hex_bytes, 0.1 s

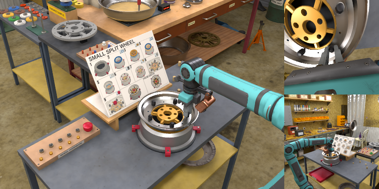R 215 881 1039, 0 100 0, 65 0 76, 18. Base. Camera 986, 1 60 80, 100 -2 0

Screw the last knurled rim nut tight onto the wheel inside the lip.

8008008008007FF810E6B800800800
